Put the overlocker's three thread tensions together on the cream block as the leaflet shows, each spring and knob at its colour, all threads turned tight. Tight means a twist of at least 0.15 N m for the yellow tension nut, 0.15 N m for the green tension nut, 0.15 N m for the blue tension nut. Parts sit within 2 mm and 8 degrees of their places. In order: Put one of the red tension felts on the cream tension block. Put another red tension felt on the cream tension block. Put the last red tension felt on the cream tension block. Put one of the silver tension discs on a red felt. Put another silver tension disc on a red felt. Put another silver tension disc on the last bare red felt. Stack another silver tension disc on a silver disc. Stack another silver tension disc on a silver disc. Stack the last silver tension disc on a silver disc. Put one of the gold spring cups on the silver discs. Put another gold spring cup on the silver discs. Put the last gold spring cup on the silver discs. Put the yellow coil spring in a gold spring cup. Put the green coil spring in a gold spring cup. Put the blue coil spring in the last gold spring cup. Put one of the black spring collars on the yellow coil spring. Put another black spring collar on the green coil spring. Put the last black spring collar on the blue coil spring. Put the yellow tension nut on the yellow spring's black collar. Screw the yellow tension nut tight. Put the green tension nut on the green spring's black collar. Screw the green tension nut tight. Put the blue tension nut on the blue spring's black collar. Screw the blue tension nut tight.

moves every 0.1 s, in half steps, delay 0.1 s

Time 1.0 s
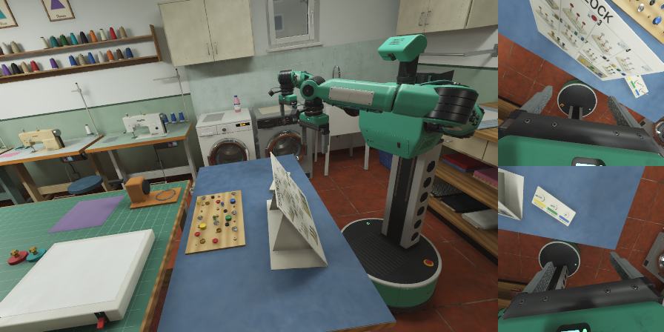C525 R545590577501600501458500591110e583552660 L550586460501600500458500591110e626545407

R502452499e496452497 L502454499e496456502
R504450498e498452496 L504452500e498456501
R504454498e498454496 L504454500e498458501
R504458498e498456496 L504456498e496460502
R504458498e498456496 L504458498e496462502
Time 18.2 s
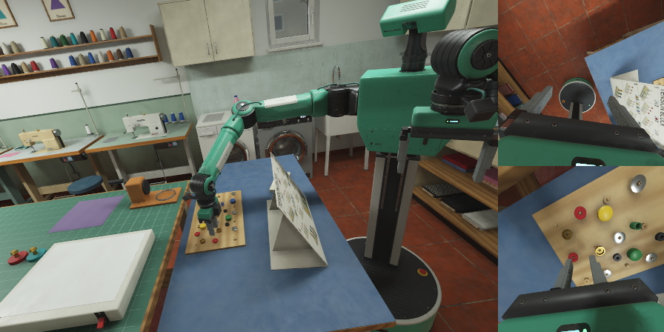C525 R444660435500600501519499598033e488562507 L584565353501600501414500551110e676522352

R500508487
hold
hold
hold
hold
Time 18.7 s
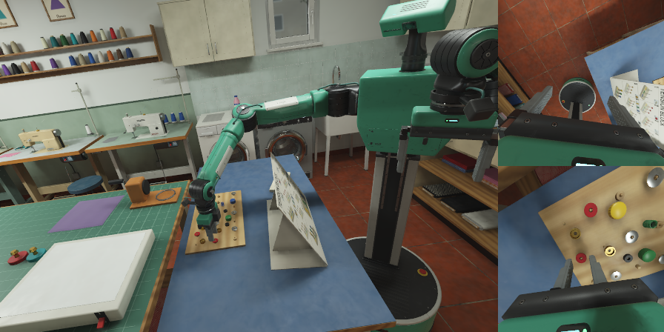C525 R444662434500600500518500598033e488563504 L584564353501600501414500551110e676522352

hold
R503496501
R503494501
hold
hold
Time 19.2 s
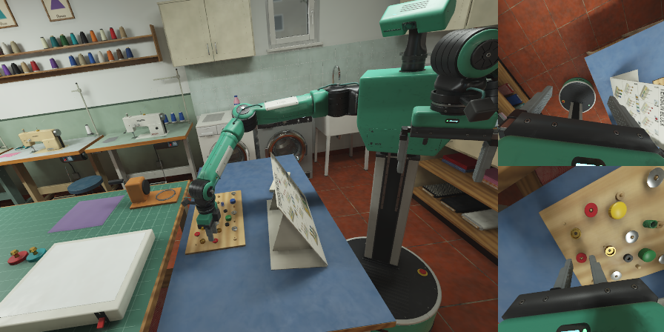C525 R443661433500600500518500598033e488562504 L584564353501600501414500551110e676522352

hold
R506510499
R507524501
R507528501
R504522500
R503510501
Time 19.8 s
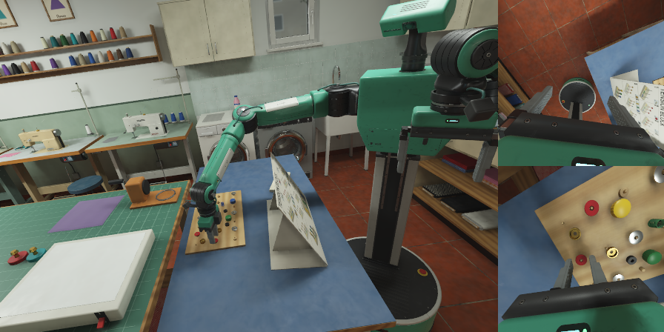C525 R444666433500600501518499598033e488565503 L584564353501600501414500551110e676522352

hold
hold
hold
R503496501500500500467
hold
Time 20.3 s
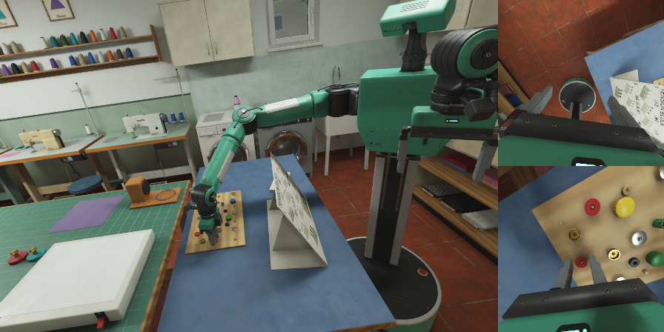C525 R444667433500600500518500598031e489565503 L584564353501600501414500551110e676522352

hold
hold
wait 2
R503480501
R505462506
R509452531
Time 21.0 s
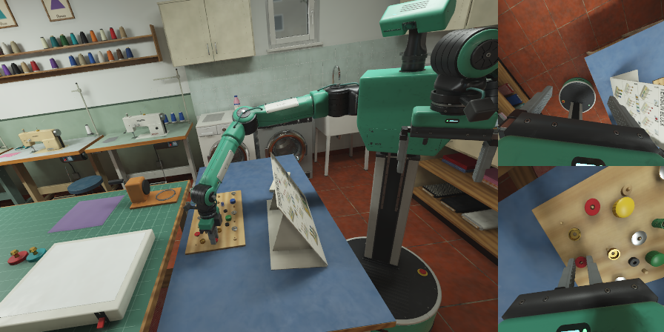C525 R444665433500600500518500598022e488564504 L584565353501600501414500551110e676522352

R517456563e499468564
R526466599e504472599
R535478621
R541486632
R545486632
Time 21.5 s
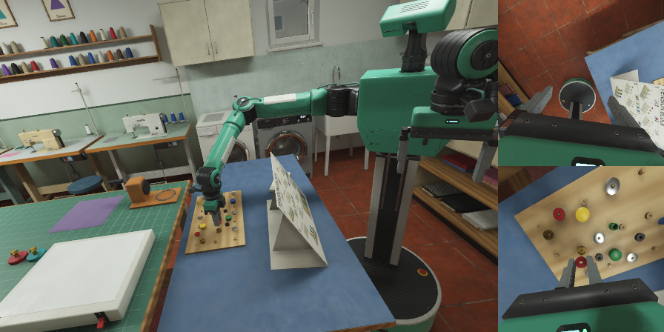C525 R449657455499600500518500598022e491558533 L584565353501600501414500551110e676523352

R552488628
R556488626
R561486624
R566486624
R570486619e585516609
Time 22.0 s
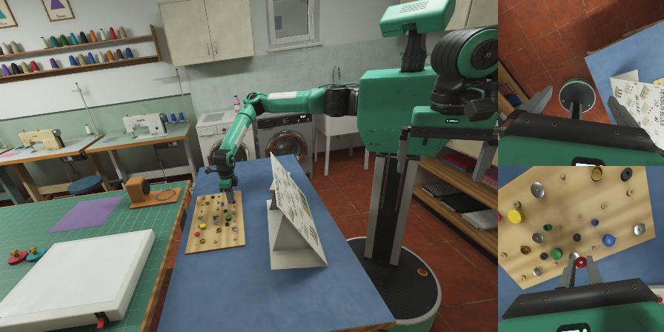C525 R463653489500600500518500598022e508562568 L584564353501600501414500551110e676523352

R575488615e593516603
R582488611e600510595
R589488607e608504588
R597486596e612496577
R607488589e620490571
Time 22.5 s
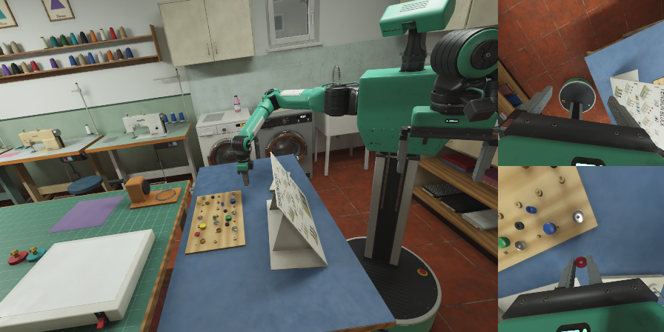C525 R483650518500600500518500598022e536564593 L584565353501600501414500551110e676522352

R615488576e621484561
R620490567e620478549
R614492551e599454535 Le494500501
R605496538e567424517
R581506526e528420501
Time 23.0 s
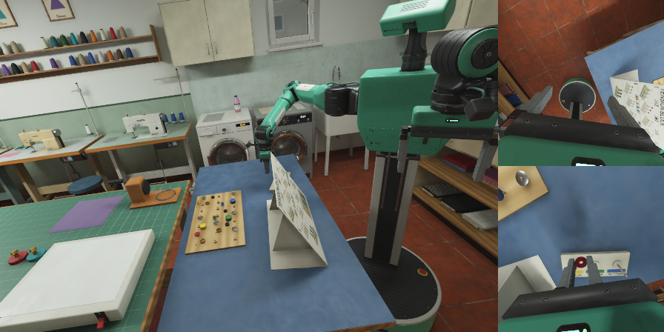C525 R512648536500600500518500598022e565554605 L584564353501600501414500551110e676523352

R554514517e504438495
R529512508500500500500e495470496
hold
hold
hold
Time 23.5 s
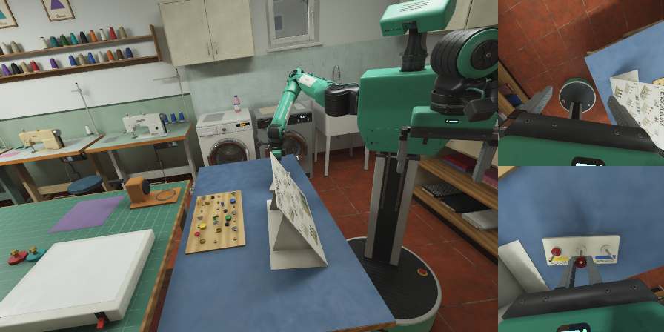C525 R522650539500600501518499598022e566545605 L583564353501600501414500551110e676522352

R503502501e489494497
R503506501e481486494
R501510502e475484490
R501514502e472488490
R503518501e473492491
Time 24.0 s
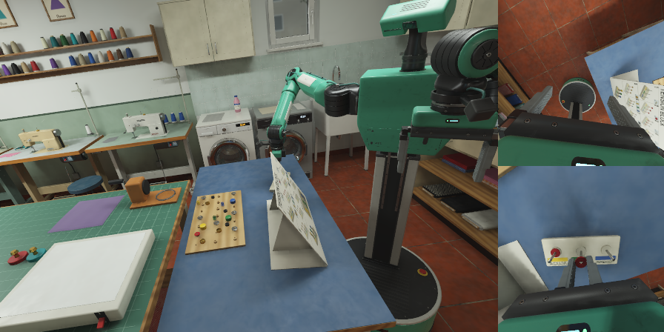C525 R522652539500600501518499598022e561542603 L584565353501600501414500551110e676523352

R503522501e467494488
R503540501e451500483
R502554499e450518485
R500544500
R501524502
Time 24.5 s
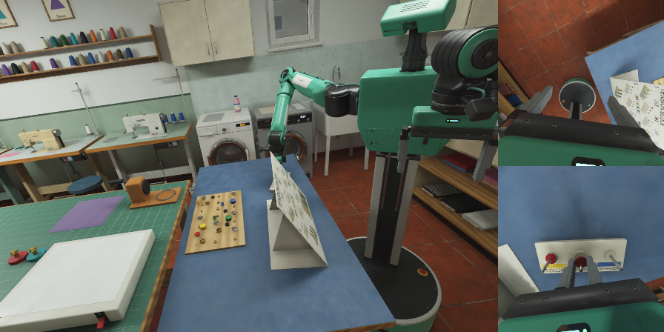C525 R522662539500600501518499598022e552544600 L584565353501600501414500551110e676523352

hold
hold
hold
hold
R502500499
R502500499500500500511
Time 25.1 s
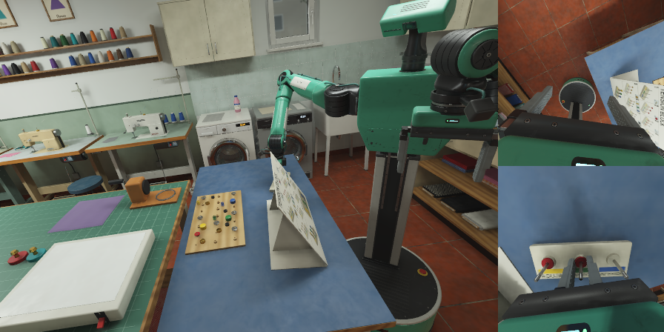C525 R522664539500600501518499598022e551545600 L584564353501600501414500551110e676522352

hold
hold
hold
R503494501
R503476501
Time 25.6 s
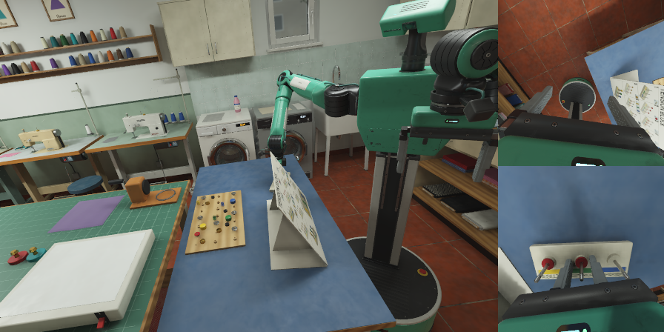C525 R522664539500600501518499598033e551545600 L584564353501600501414500551110e676523352

R503456501
R504438503e535466507
R498430501e537466506
R472440494e511478499
R438460485e472496490
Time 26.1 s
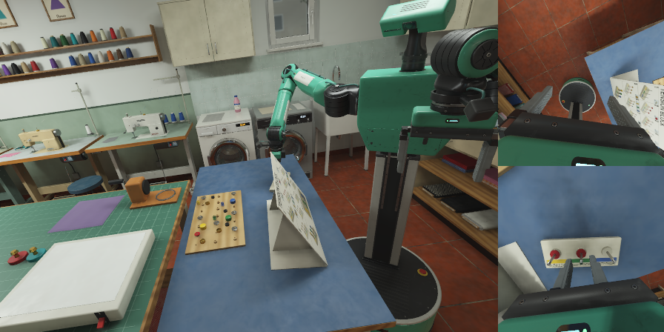C525 R520650539500600501519499598033e558537601 L584564353500600501414500551110e676522352

R403484473e436522481
R381500462e410536470
R374508448e395544457
R379508439e396542450
R386506428e397546440
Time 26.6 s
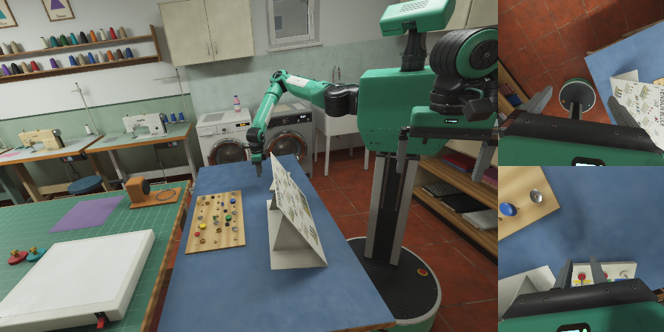C525 R490650527501600501518499598033e536545592 L583565353501600501414500551110e676522352

R395506419e400542432
R400508410e403540424
R402510406e408534417
R405508403e412534408
R410508400
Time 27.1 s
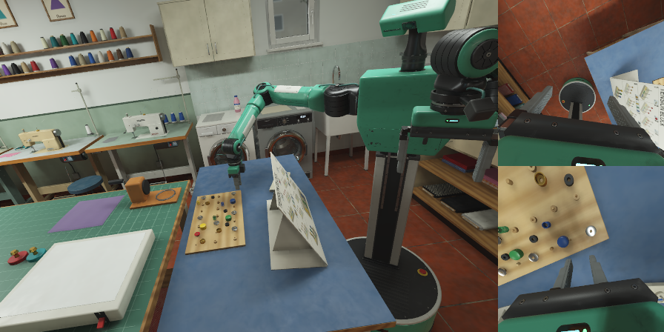C525 R463653503501600501518499598033e511555572 L584565353501600501414500551110e676522352

R412506395
R417508395
R418508394
R422508392e447530374
R424508388e452528363
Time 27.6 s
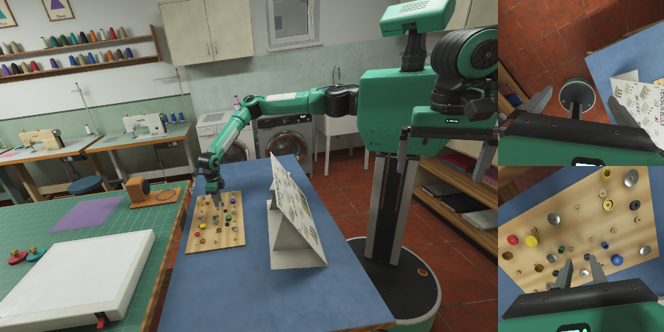C525 R441656475501600501519499598033e494564542 L584564353501600501414500551110e676522352

R427508389
R433508395
R445512407
R462518430
R475522456
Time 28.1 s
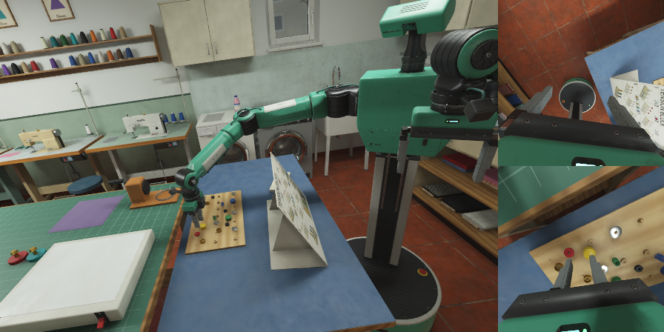C525 R425660448501600501518499598033e489571509 L584565353501600501414500551110e676523352

R489516483
hold
hold
hold
R503510501
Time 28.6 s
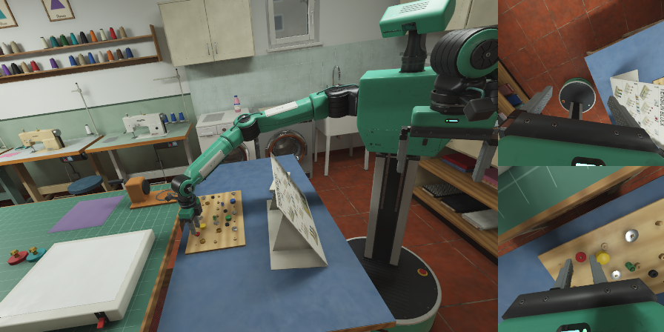C525 R423662446500600501518499598033e489573505 L584564353501600501414500551110e676523352

R503522501
R503524501
R501518502
R504510503
hold
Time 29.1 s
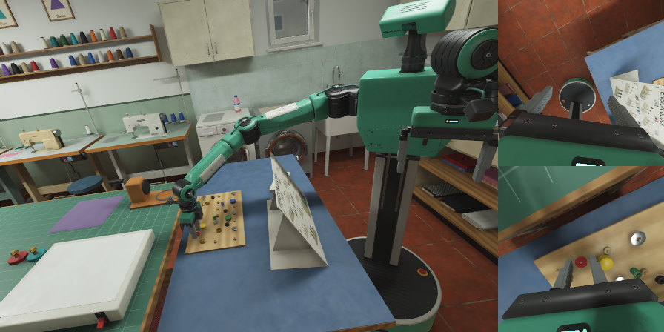C525 R423668446500600501518499598033e490576502 L584565353501600501414500551110e676523352

hold
hold
R503496501500500500467
hold
hold
hold
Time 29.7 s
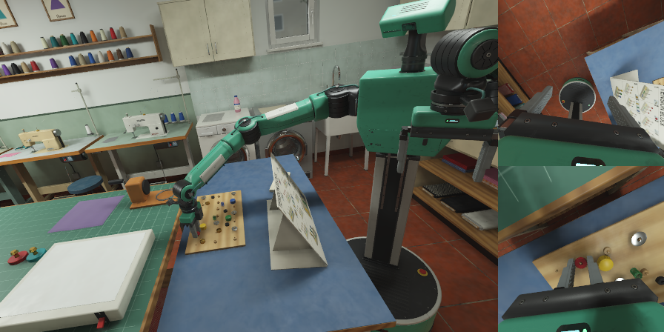C525 R423668446500600501518499598022e490576502 L584564353501600501414500551110e676523352

hold
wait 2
R504476500
R506458504
R519450528
R536456558
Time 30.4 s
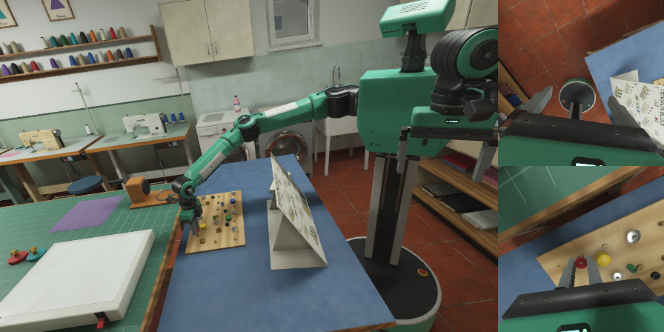C525 R425661448500600501518499598022e489572508 L584565353501600501414500551110e676523352

R557468585
R572478605
R578486613e526466629
R583488613e535466621
R585490609
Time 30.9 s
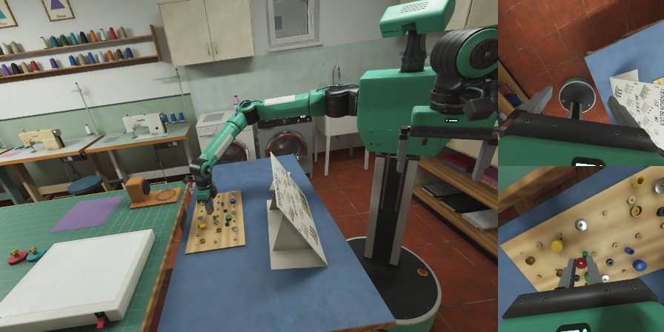C525 R441656474499600500518500598022e494563542 L584564353501600501414500551110e676522352

R586490611
R589490607
R591488606
R590488605
R594488604e575470589
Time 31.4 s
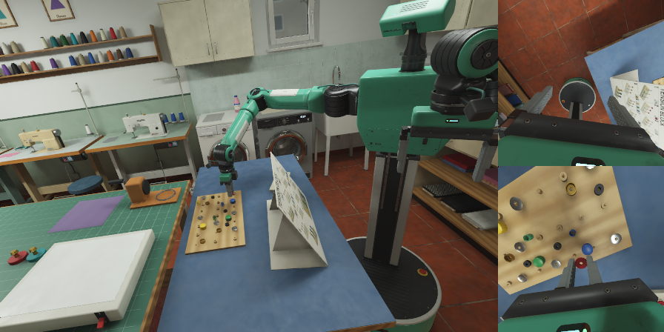C525 R463653502500600501518500598022e511555571 L584564353501600501414500551110e676522352

R595488602e581470584
R598488598e587466577
R599490595e593462571
R601490592e595462562
R604488588e601458556
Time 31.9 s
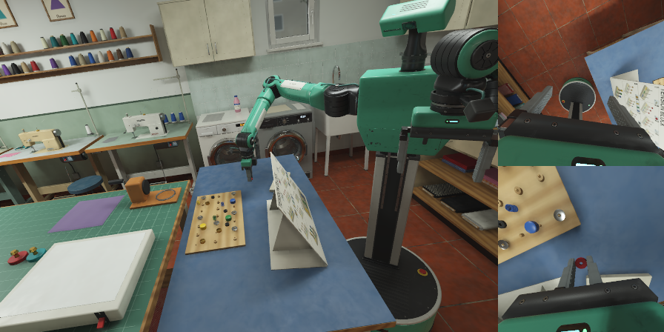C525 R488650527500600501518499598022e535546592 L584564353501600501414500551110e676522352

R607488586e606456549
R612490582e609452541
R613490575e608450530
R605494565e578426507
R594498555e538406483
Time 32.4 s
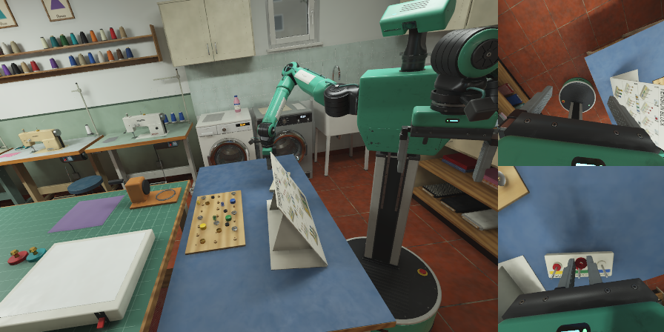C525 R516648548500600500519500598022e562531601 L584564353501600501414500551110e676523352

R570508540e503422476
R548516527e487456480
R525512514e486482489
R512504505e491494496
hold
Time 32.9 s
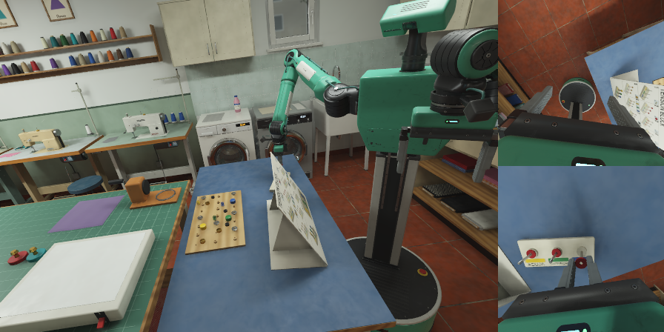C525 R527651554501600501519499598022e562520597 L583564353501600501414500551110e676522352

R503498501
hold
R503502501e491498496
R503506501e480494492
R503510501e475496490
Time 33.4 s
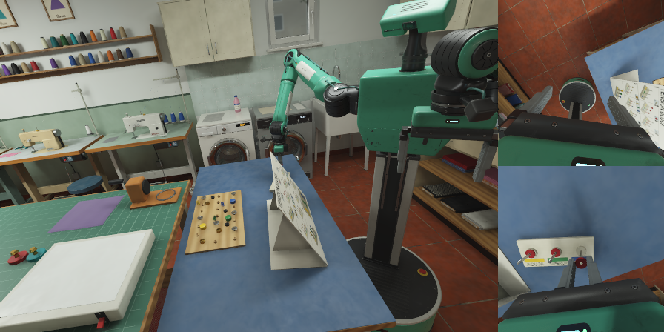C525 R527651554500600501519499598022e560519596 L584565353501600501414500551110e676523352

R503514501e474502493
R504518500e479512498
R504522500
R503538501
R503552501
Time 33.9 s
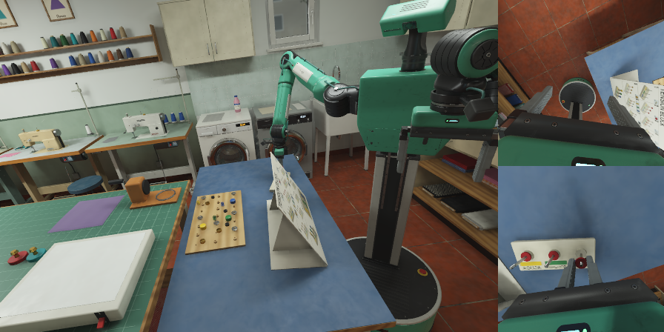C525 R527658554500600501519499598022e554523595 L584564353501600501414500551110e676522352

R503546501
R502524499
R504508500
R504500500
hold
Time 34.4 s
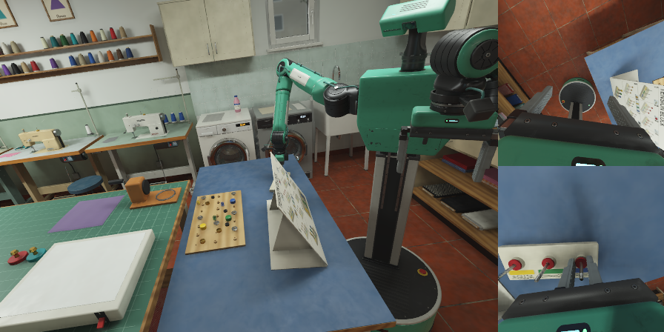C525 R527664554500600501519499598022e551529596 L584564353501600501414500551110e676522352

hold
R503500501500500500513
hold
hold
hold
R502494499
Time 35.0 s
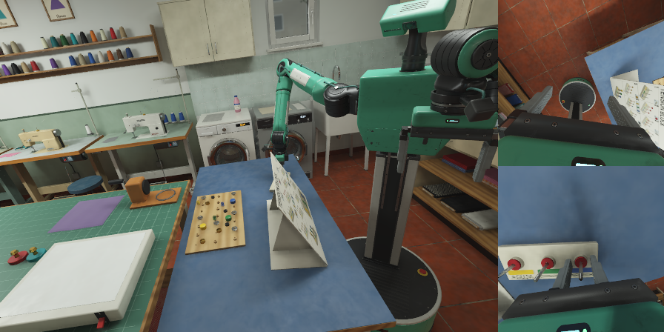C525 R528664554501600501518499598035e551530596 L584565353501600501414500551110e676522352

R502476499e513484500
R503456501
R504438503e519438484
R499430498e498418465
R475440486e481434463
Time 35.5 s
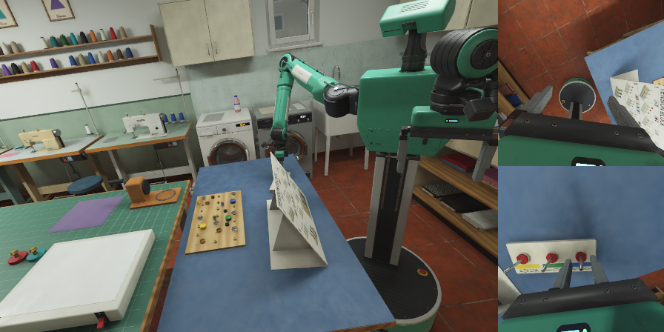C525 R527655554500600501519499598035e554517593 L584564353501600501414500551110e676522352

R445460472
R413484457
R395500448e431538484
R385510442e425554485
R385514442e423560481
